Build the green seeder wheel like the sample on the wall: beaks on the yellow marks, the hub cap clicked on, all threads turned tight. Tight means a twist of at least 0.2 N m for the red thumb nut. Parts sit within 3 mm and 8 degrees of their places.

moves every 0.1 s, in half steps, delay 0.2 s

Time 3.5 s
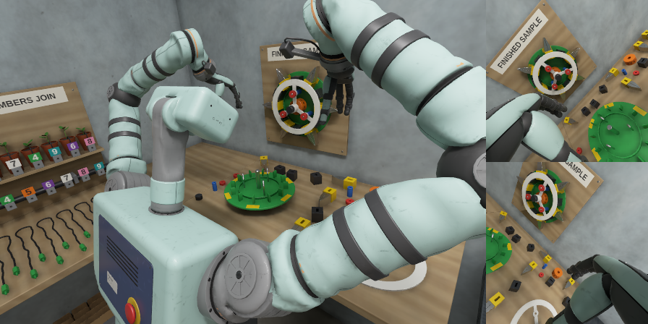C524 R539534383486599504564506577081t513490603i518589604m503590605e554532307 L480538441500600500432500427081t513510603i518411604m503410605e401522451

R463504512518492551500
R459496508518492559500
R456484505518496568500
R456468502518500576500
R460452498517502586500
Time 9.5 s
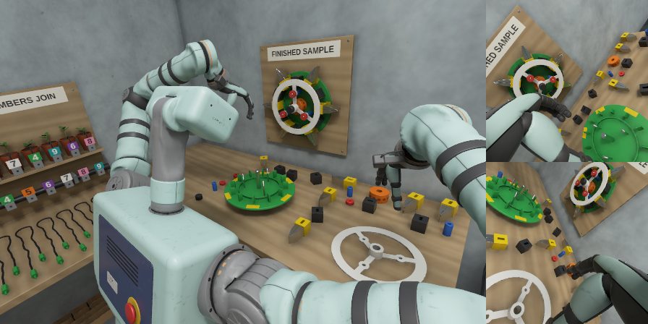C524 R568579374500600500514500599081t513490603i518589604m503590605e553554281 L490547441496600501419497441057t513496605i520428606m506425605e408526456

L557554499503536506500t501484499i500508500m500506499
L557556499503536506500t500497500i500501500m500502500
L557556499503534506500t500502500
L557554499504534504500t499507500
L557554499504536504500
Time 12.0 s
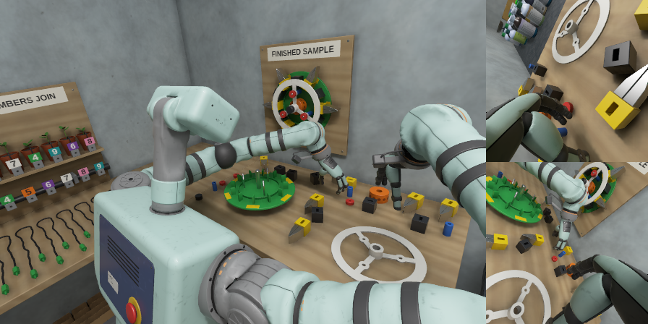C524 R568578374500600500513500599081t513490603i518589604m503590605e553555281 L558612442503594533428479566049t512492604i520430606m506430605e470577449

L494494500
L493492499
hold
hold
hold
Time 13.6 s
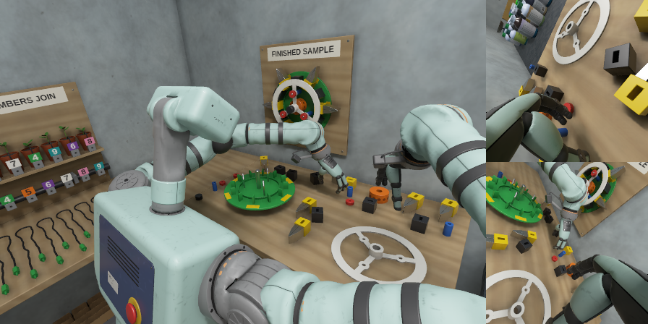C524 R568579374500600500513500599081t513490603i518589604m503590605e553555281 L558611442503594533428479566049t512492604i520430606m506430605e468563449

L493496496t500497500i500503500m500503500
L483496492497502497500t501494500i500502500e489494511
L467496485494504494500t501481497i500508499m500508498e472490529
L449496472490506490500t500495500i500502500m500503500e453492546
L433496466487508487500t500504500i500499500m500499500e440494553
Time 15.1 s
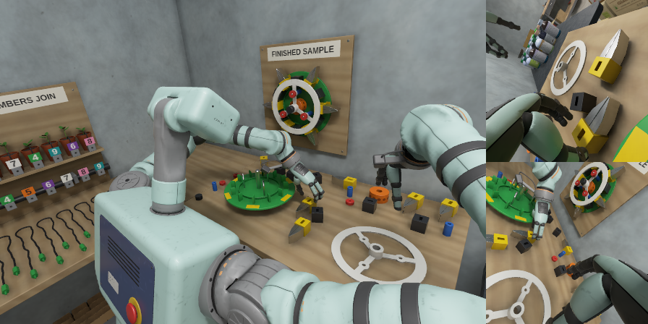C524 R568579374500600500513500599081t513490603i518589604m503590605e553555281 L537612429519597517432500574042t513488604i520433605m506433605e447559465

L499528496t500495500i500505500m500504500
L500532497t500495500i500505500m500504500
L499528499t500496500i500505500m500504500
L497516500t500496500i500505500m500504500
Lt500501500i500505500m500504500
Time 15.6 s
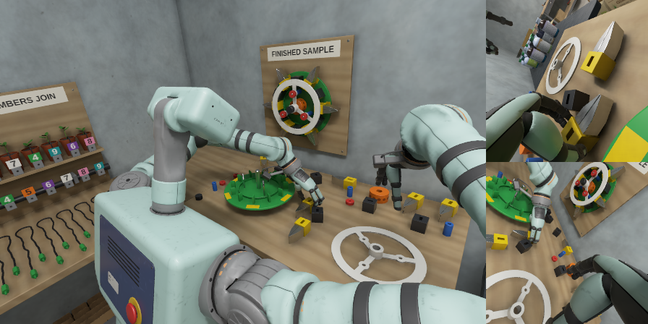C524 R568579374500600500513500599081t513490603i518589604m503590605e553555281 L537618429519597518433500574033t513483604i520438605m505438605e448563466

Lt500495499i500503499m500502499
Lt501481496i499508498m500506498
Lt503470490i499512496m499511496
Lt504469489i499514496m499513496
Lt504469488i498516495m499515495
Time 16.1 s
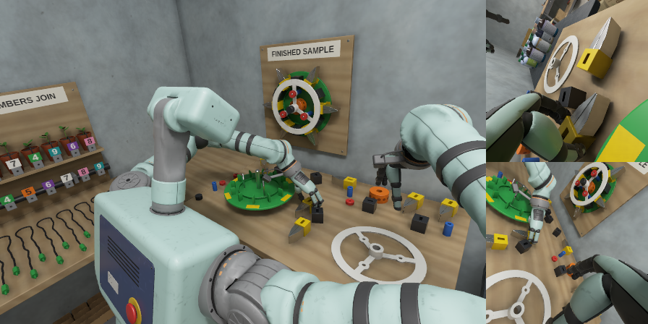C524 R568579374500600500513500599081t513490603i518589604m503590605e553555281 L537619429519597517433500574029t512481604i520441605m505440604e448563466

Lt504470489
hold
hold
L497480500
L497456500
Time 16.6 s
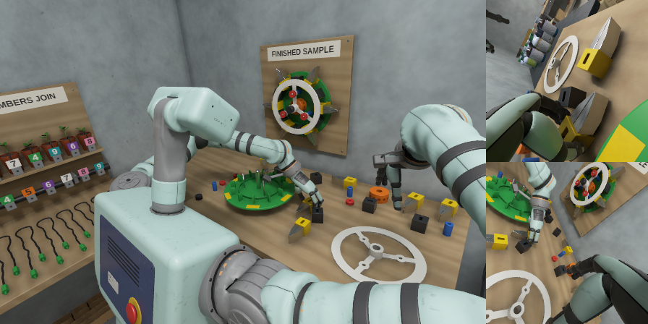C524 R568579374500600500513500599081t513490603i518589604m503590605e553555281 L537619429519597518433500574028t513481604i519441605m505440605e448563466

L497430500e494472494
L494410500e493458490
L490402499499502499500e490456490
L482404502499504499500
L454422513500510500500
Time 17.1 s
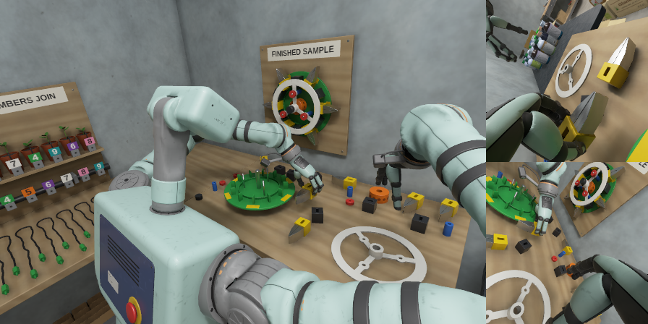C524 R568578374500600500513500599081t513490603i518589604m503590605e553555281 L537600429519597517433500574028t514481604i519441605m505440605e445554464

L424442521500516500500
L404468527500518500500t502469488
L396488527500520500500
L393498527499522501500e413512524
L394500528500522503500e410514518
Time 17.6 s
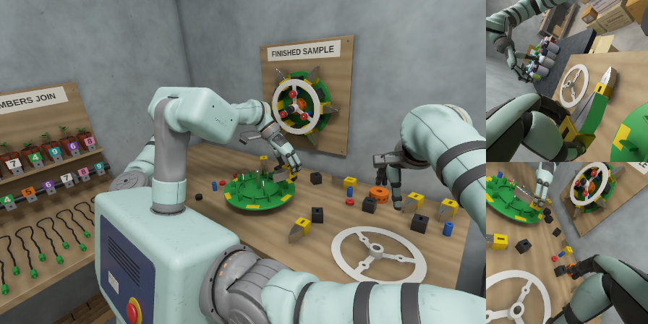C524 R568578374500600500513500599081t513490603i518589604m503590605e553555281 L520587434522596515442501582028t513481604i519441605m505440605e432551469

L394498528501520501500e410518513
L393500527500520503500e408518506
L392500528500522503500e408514497
L396506527499522501500e414516491
L414526522499518501500e429518490
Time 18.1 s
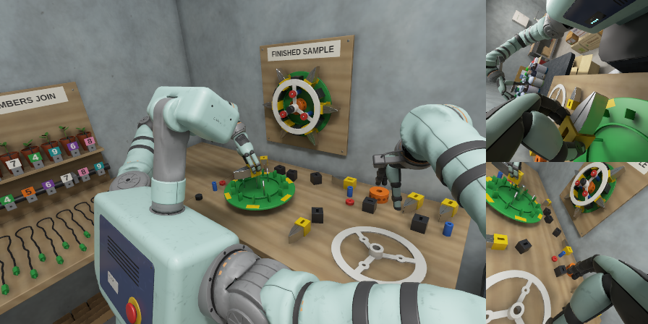C524 R568579374500600500513500599081t513490603i518589604m503590605e553555281 L491587441525596511459500591028t513481604i519441605m505440605e405555473

L439546516500512503500e452518492
L468548508500506503500e475518498
L487540502e493514502
L497522500e506506503
hold
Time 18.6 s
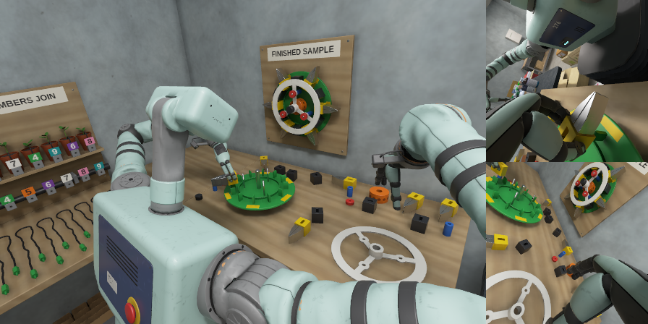C524 R568579374500600500513500599081t513490603i518589604m503590605e553555281 L474597445526596507471501596028t513481604i519441605m505440605e387559470

L497498497
Lt501469488
hold
L497502497501500501500
L496504496
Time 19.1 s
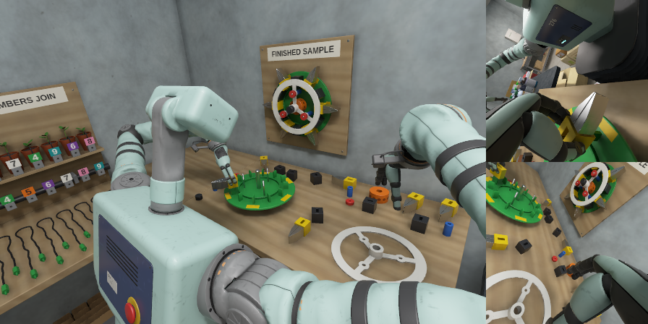C524 R568578374500600500513500599081t513490603i518589604m503590605e553555281 L474599446525597507471500596028t512481604i519441605m505440605e387560470

L497506497501498501500
L497506497500498503500
L497506497
L499508499
L499508499
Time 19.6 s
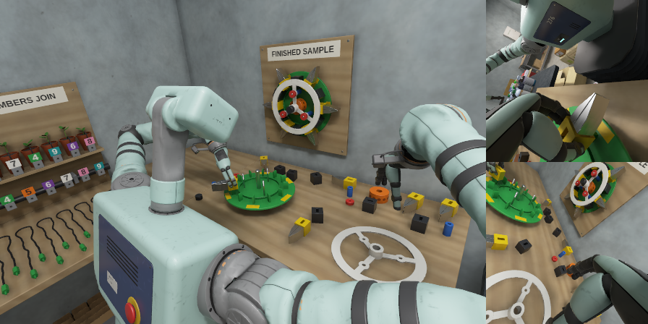C524 R568578374500600500513500599081t513490603i518589604m503590605e553555281 L474601445523597508470499595028t512481604i519441605m505440605e387560471

L499506499
L499506499
L499506499
L499506499
L499506499
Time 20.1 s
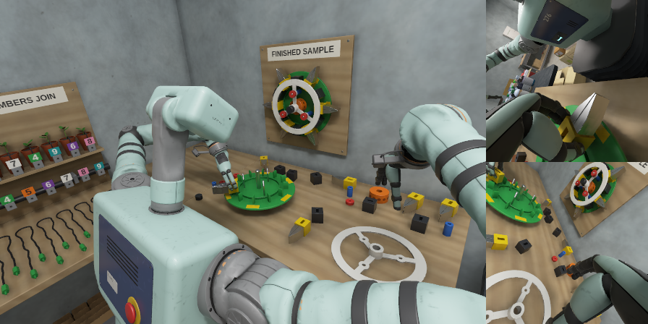C524 R568578374500600500513500599081t513490603i518589604m503590605e553555281 L474604445523597508470499595028t512481604i519441605m505440605e387561471

L499508499
L499508499
L497506497
L497506497t503476492i499512497m500511496
L499504499t501492498i500504499m500504499
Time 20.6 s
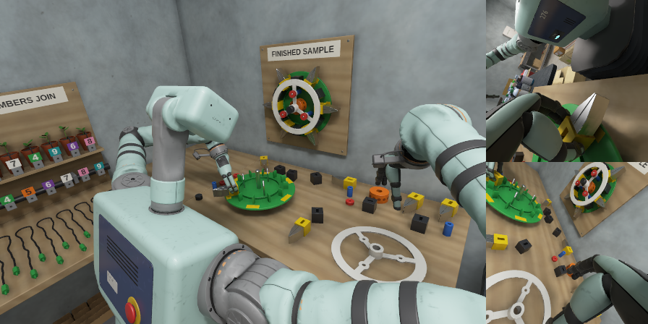C524 R568578374500600500513500599081t513490603i518589604m503590605e553555281 L474607445523597508470499595028t511481604i519441605m505440605e387562471

Lt500501500i500499500m500499500
L499500499i500499500m500499500
Lt500501500i500498500m500498500
Lt500501500i500497500m500498500
Lt500506500i500494500m500494500
Lt501507500m500494500
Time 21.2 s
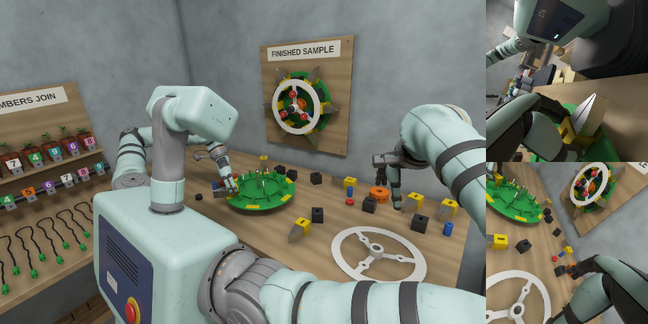C524 R568579374500600500513500599081t513490603i518589604m503590605e553554281 L474608445523597508470499595033t512484604i519439605m505438605e387562471

Lt501504500m500497500
Li501499500
L499498499
Lt500499500
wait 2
L499478499
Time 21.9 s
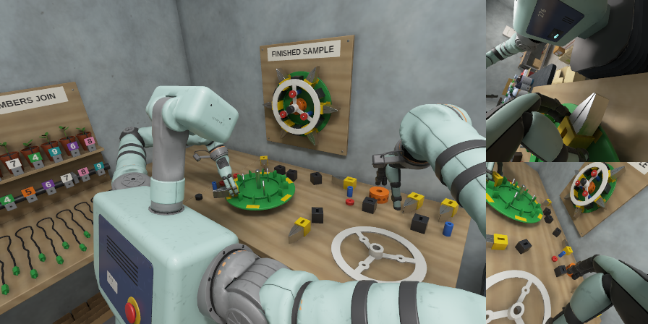C524 R568578374500600500513500599081t513490603i518589604m503590605e553555281 L474608445523597508470499595043t512489604i520433605m505433605e387562471

L500454500501498499500t500503500i500497500m500497500
L503432508501494499500
L507422521500490500500
L519444546500480500500
L531478572500468500500e517492503
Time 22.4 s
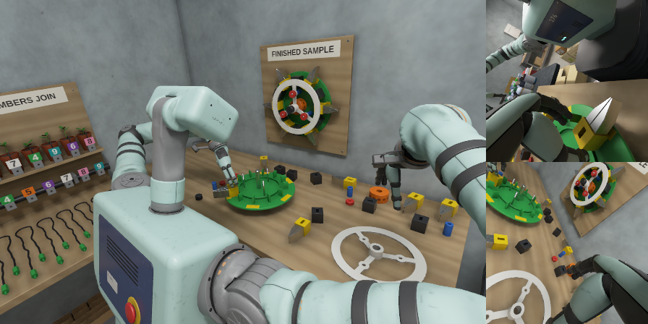C524 R568578374500600500513500599081t513490603i518589604m503590605e553555281 L475597447523597509467499594047t512491604i520431605m505430605e387560471

L534502583500462500500
L534514586501462499500
L534518586501462499500
L534518586501462499500
L534520586501462499500
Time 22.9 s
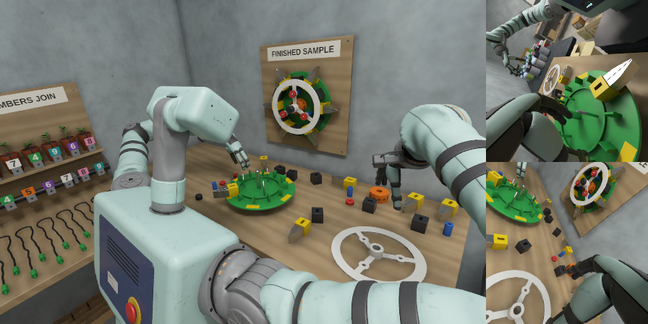C524 R568578374500600500513500599081t513490603i518589604m503590605e553555281 L484595467519597515440499580048t512491604i520430605m505430605e391559471

L535520587501460499500
L537520586503460500500
L535520584503462500500e543506508
L534520586503462497500e548504508
L535518587503462497500
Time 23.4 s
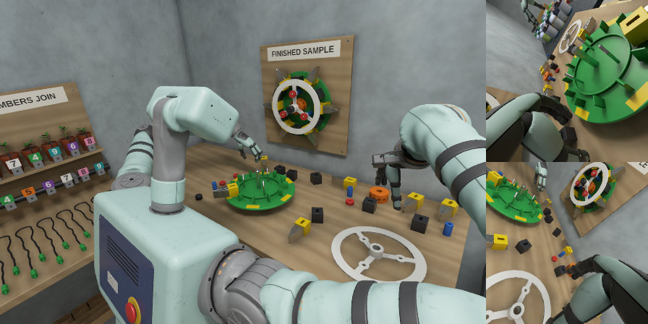C524 R568578374500600500513500599081t513490603i518589604m503590605e553555281 L493600491512597521415499553048t512491604i520430605m505430605e399562474

L535520587503462500500
L535520584503460500500
L534520583504462499500
L531520575504466499500
L519524549504476499500
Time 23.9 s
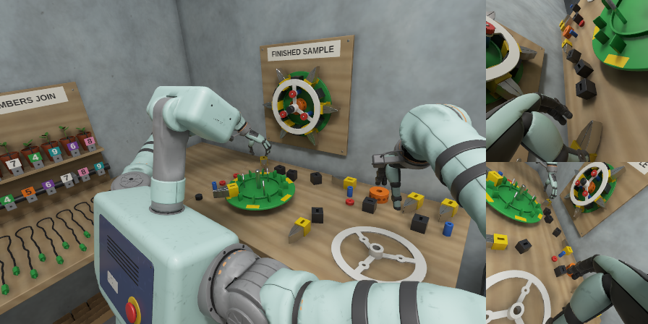C524 R568579374500600500514500599081t513490603i518589604m503590605e553555281 L503606515504597524402500520048t512491604i520430605m505430605e414565476

L507528524503488500500
L500520508
hold
L499498499501500499500
hold
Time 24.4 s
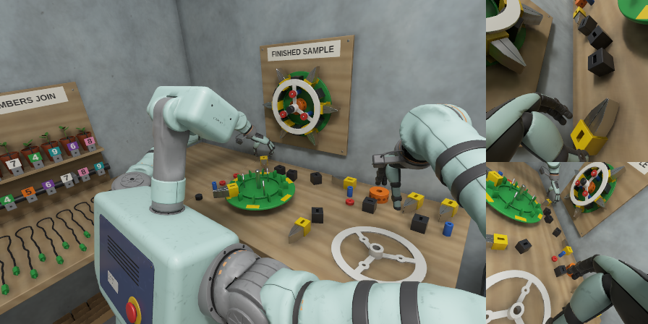C524 R568578374500600500513500599081t513490603i518589604m503590605e553555281 L507612525501597525400499506048t512491604i520430605m505430605e424569475

L497500497t500496500i500503500m500503500
L499512499t500494500i500505500m500505500
L497524500501500499500i500505500
L497528500t500496500i500505500m500505500
L499526499t500496500i500505500m500505500e508510500
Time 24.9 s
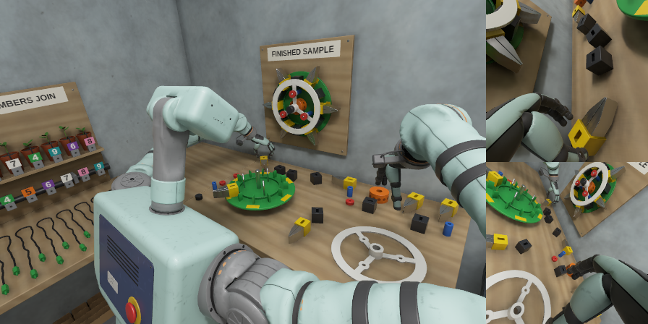C524 R568578374500600500513500599081t513490603i518589604m503590605e553555281 L507614525501597526400500506041t512487604i520434605m505433605e424570476

L499514499t500496500i500505500m500505500
L497502497i500505500m500505500
Lt500501500i500502500m501505500
Lt501494499i499502499m500502499
Lt502481495i499507498m500506497
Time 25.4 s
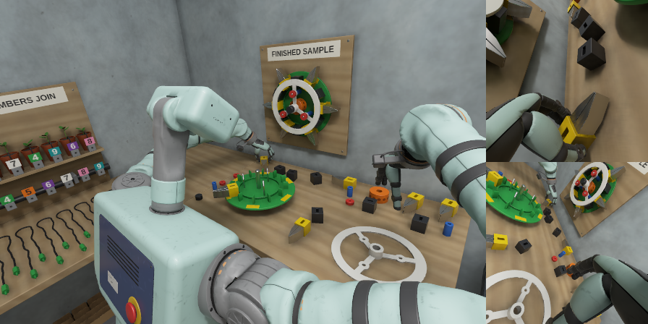C524 R568578374500600500513500599081t513490603i518589604m503590605e553555281 L507619525502596526400500506031t512484604i520440605m505440605e423571476

Lt503469490i498513496m499511495
Lt503469489i498515496m499514495
Li498516496m500515495
Lt503470489m500515495
hold
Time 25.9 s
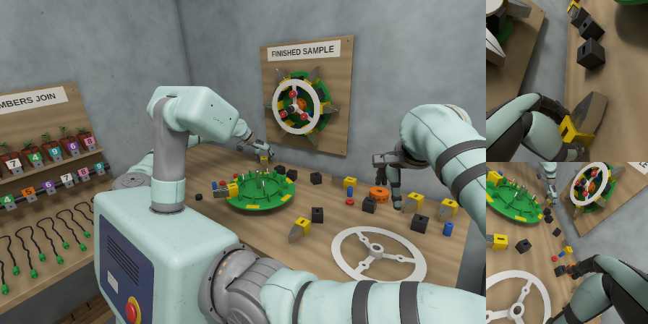C524 R568578374500600500513500599081t513490603i518589604m503590605e553555281 L507619526502596526400500506028t513481604i519441605m505440605e423571476

L497494497
L496478496
L490458490
L485436472500498500500
L484424454500492500500
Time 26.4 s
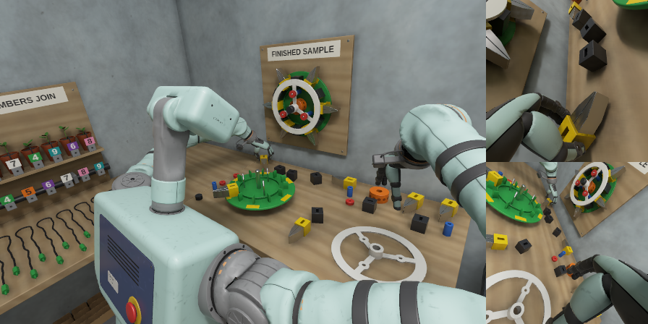C524 R568579374500600500513500599081t513490603i518589604m503590605e553555281 L507617525502596526400500506028t513481604i519441605m505441605e423571476

L489428431500484500500
L497442411500478500500
L507458401499474499500
L513468395497470500500e501448482
L515472392499470501500e518446479
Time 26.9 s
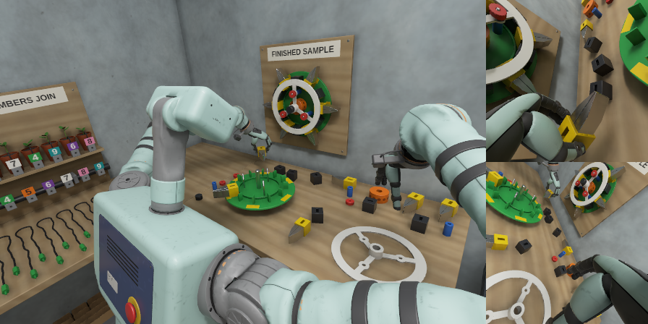C524 R568578374500600500513500599081t513490603i518589604m503590605e553555281 L505600508499596527400501492028t513481604i519441605m505441605e413558474

L515472392499470501500e528450477
L514470394497468500500e536452474
L515470395499468499500e545450468
L515472395500468500500e555446461
L514472394499468501500e560444452
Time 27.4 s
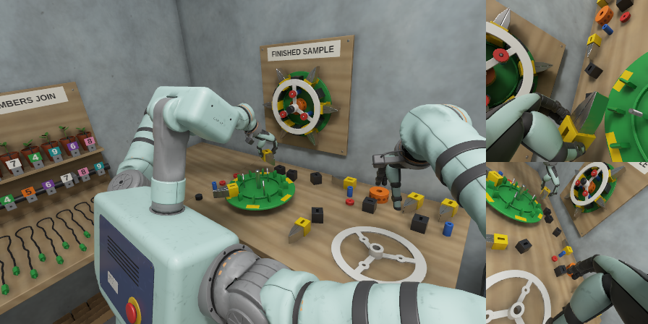C524 R568579374500600500513500599081t513490603i518589604m503590605e553555281 L509593479491596525407501464028t513481604i519441605m505441605e416543468

L514472394497468500500e561444443
L513474395499470499500
L514480397499470499500
L513492401499470499500
L509526425499476501500
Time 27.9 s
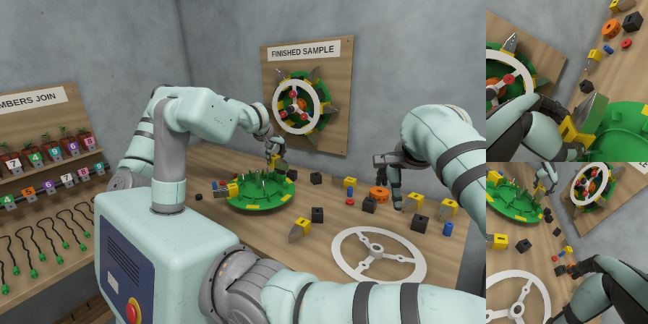C524 R568579374500600500513500599081t513490603i518589604m503590605e553555281 L514586447484596521423501436028t513481604i519441605m505441605e435524449

L505556455499486501500
L500558480499494499500
L497542497
L496520499
L496504499
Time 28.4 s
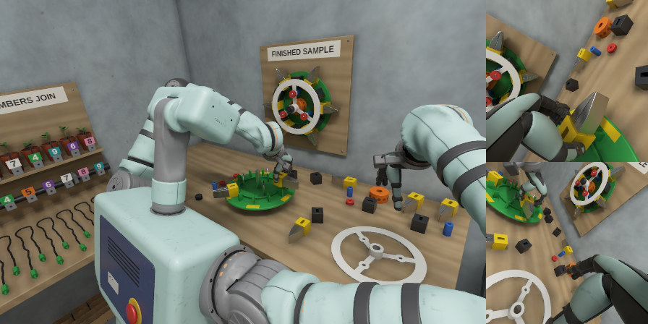C524 R568579374500600500513500599081t513490603i518589604m503590605e553555281 L516598435481596518432501427028t513481604i519441605m505441605e446523440

hold
Lt502470489
hold
hold
hold
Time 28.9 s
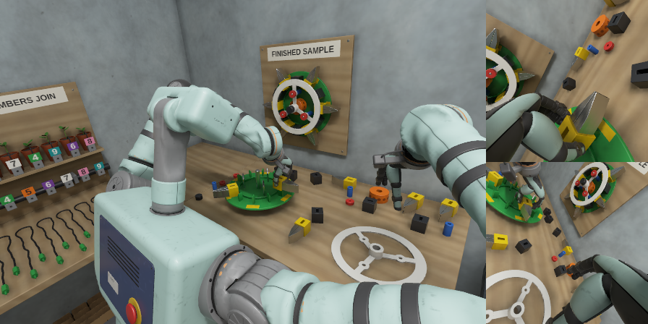C524 R568579374500600500513500599081t513490603i518589604m503590605e553555281 L516599435481597518432500427028t512481604i519441605m505441605e446524440

L496496501
hold
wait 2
L499498501
L499502504499498499500
L499506504496496496500
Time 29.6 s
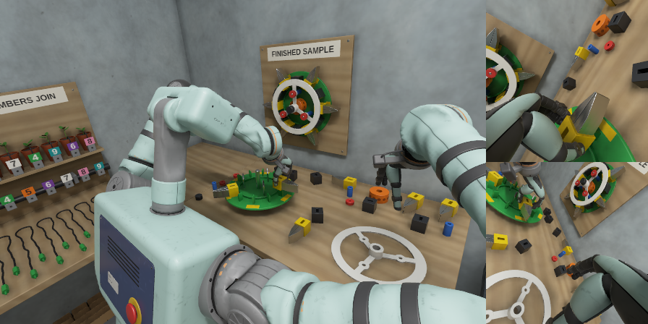C524 R568579374500600500513500599081t513490603i518589604m503590605e553555281 L515599435481597518432500427028t512481604i519441605m505441605e446524440

L497506503
L496506501497498497500
L497506500
L497506500
L497506500
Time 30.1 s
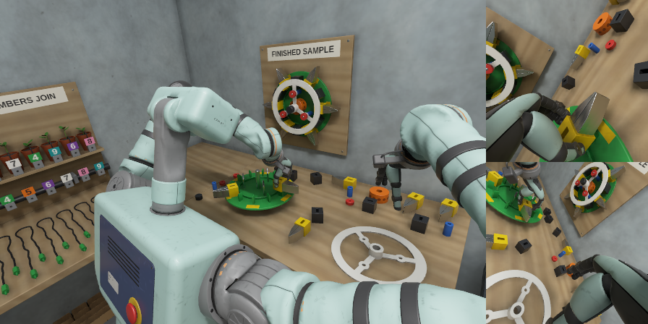C524 R568579374500600500513500599081t513490603i518589604m503590605e553555281 L516601436483597515434500425028t512481604i519441605m505441605e446525442

L496506499
L496508499
L497508500
L497506500
L497506500
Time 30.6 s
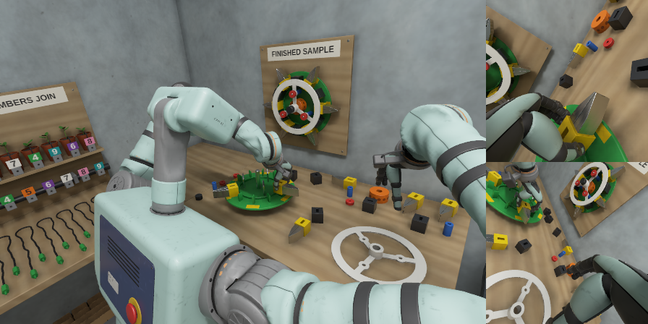C524 R568579374500600500513500599081t513490603i518589604m503590605e553555281 L516604436483597515434500425028t512481604i519441605m505441605e448526442

L497506500
L497506500
L497506500
L497506500t501483496i500509498m499508498
L497504500t500498500i500501500m500501500
